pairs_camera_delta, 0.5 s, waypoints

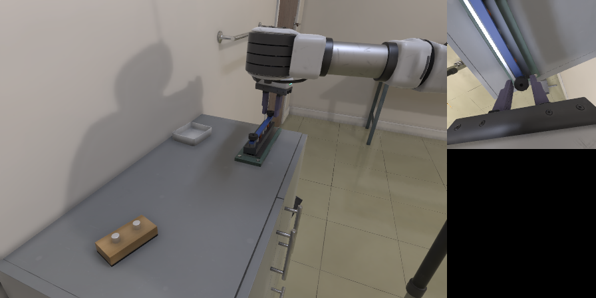R 161 -127 953, -3 88 48, -80 -31 51, 34. Base. Camera 419, 3 -88 -48

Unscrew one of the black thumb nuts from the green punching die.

position x=+0 y=+0 z=+0 rotation rx=-2.1 ry=+58.4 rz=+31.8 | base forward=+0 left=+0 turn_left=+0.0
